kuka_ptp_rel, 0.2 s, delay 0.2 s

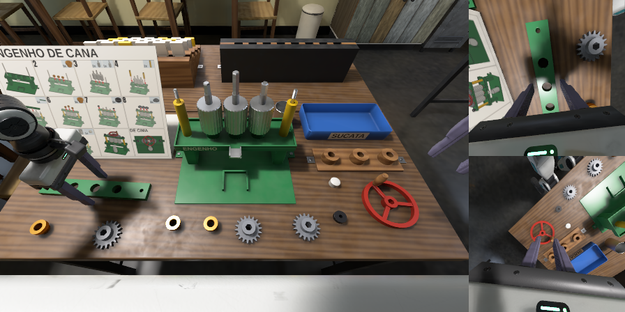R joints 138 80 -118 122 -73 102 -89, 334 -365 233, 0 0 -100, 76 65 0, 33. L joints 104 73 -125 112 85 -68 126, 383 376 16, 0 1 -100, -100 6 0, 69. Torso joints 331. Base. Head 0 55. Camera 142 0 509, 57 0 -82, 0 -100 0

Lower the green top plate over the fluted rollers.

L: PTP_REL {A1 -0.04, A2 -0.03, A3 0.00, A4 -0.01, A5 -0.05, A6 0.00, A7 0.03}
L: GRIP(35.6)
